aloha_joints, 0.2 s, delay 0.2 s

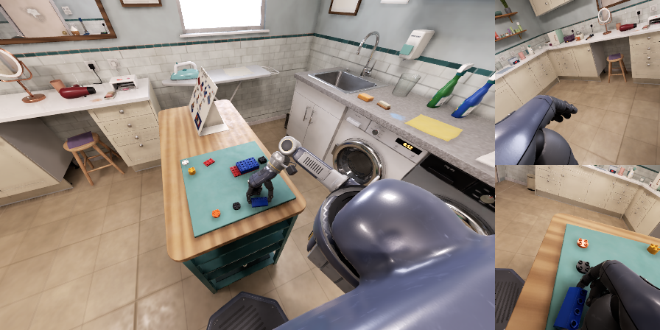R joints 81 57 -83 89 98 -89 -51, 374 -282 31, -30 16 -94, 45 89 1, 40, tips 15 9 124, 15 85 125, 6 43 74, -10 40 66, -21 39 59. L joints -37 -58 133 139 96 -89 27, 233 389 246, 35 -17 -92, -79 -58 -19, 96, tips 15 12 123, 21 -106 124, 4 -106 125, -13 -107 122, -28 -104 102. Torso joints 588. Base. Head -33 45. Camera 99 -45 592, 59 -39 -71, -55 -84 0
[-0.640, -1.008, 2.317, 2.423, 1.678, -1.562, 0.468, 1.00, 0.015, 0.012, 0.123, 0.021, -0.106, 0.124, 0.004, -0.106, 0.125, -0.013, -0.107, 0.122, -0.028, -0.104, 0.102, 1.410, 0.999, -1.453, 1.547, 1.712, -1.551, -0.888, 0.42, 0.015, 0.009, 0.124, 0.015, 0.085, 0.125, 0.006, 0.043, 0.074, -0.010, 0.040, 0.066, -0.021, 0.039, 0.059, 0.588, 0.000, 0.000, 0.000, -0.580, 0.791]

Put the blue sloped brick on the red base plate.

[-0.640, -1.007, 2.317, 2.423, 1.677, -1.562, 0.468, 1.00, 0.015, 0.012, 0.123, 0.021, -0.106, 0.124, 0.004, -0.106, 0.125, -0.013, -0.107, 0.122, -0.028, -0.104, 0.102, 1.410, 1.003, -1.448, 1.555, 1.715, -1.555, -0.878, 0.24, 0.016, 0.036, 0.120, 0.017, 0.057, 0.121, 0.006, 0.043, 0.070, -0.010, 0.040, 0.062, -0.020, 0.039, 0.055, 0.588, 0.000, 0.000, 0.000, -0.579, 0.791]
